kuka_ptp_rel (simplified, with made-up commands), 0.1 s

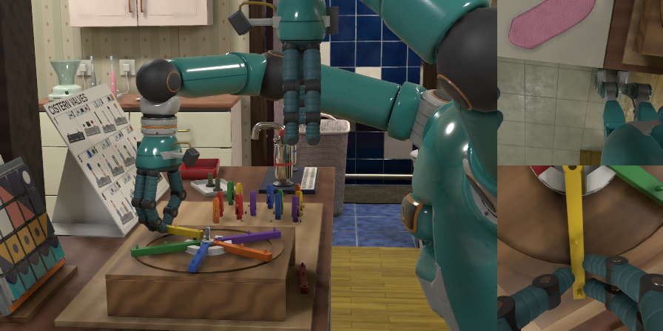R joints 126 44 -83 74 106 -89 1, 576 -45 105, 1 5 -100, 55 83 5, 6, tips 0 -13 145, 12 10 146, -12 10 146. L joints 169 94 -97 108 -48 116 -35, 344 296 324, 0 0 -100, 0 -100 0, 126, tips 0 75 145, 12 -74 147, -12 -74 147. Torso joints 392. Base. Camera 353 1223 466, 6 -98 -20, -100 -6 -2

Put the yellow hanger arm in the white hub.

R: PTP_REL {A1 -0.14, A2 0.31, A3 -0.09, A4 0.63, A5 -0.10, A6 0.26, A7 1.24}
R: GRIP(0.0)
